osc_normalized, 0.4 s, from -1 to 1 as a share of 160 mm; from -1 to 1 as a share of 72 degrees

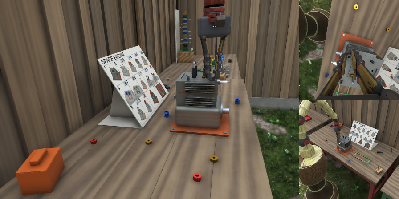R 490 -6 203, 0 0 -100, 95 32 0, 15. Base. Camera 446 755 381, 32 -89 -33, -95 -31 -7

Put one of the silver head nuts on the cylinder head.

[0.005, 0.001, -0.001, -0.006, -0.002, -0.668, 0.87, 0.000, 0.000, 0.000]
